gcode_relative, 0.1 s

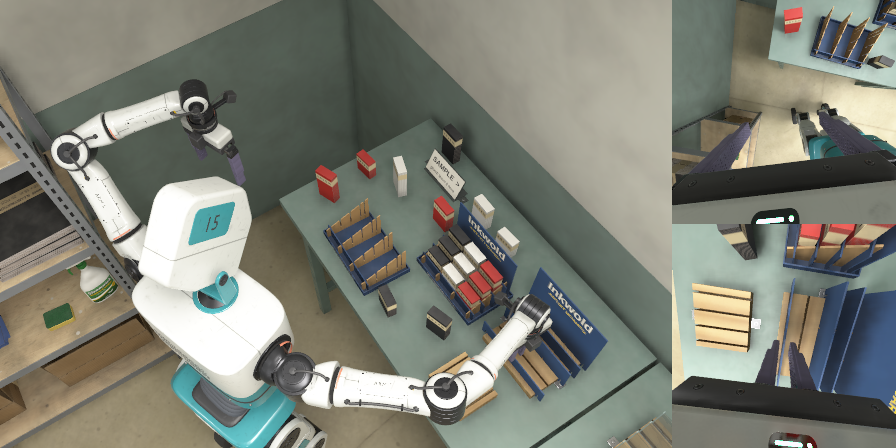R 492 -554 92, 0 0 -100, 94 -34 0, 18. L 347 270 412, 0 0 -100, 0 -100 0, 128. Base. Camera -188 -675 1716, 37 39 -84, 62 -78 -8

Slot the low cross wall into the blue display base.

T1 G91 G1 X0.4 Y0.2 Z-12.6
